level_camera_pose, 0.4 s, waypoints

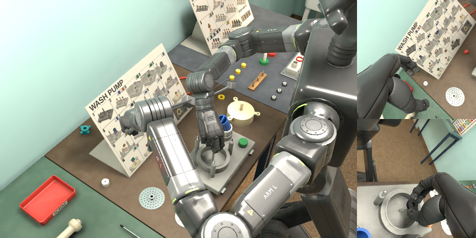R 128 982 816, 5 100 -1, 29 -3 -96, 19, tips 16 28 125, 24 62 125, 6 62 125, -10 43 56, -22 42 51. L -89 785 678, 0 100 0, 49 1 -87, 62, tips 15 -8 124, 24 -85 125, 6 -86 125, -10 -40 66, -21 -39 59. Base. Camera 1927, 0 72 69, 100 -1 0
R532745454505600499529497404019t500500500i500500500m500500500r500500500l500500500 L478696420500600500549501413062t500500500i500500500m500500500r500500500l500500500 B500500500

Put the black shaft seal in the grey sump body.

R532747454500600500529500404005t501512497i499493498m500497499 L478696420500600500549500413063
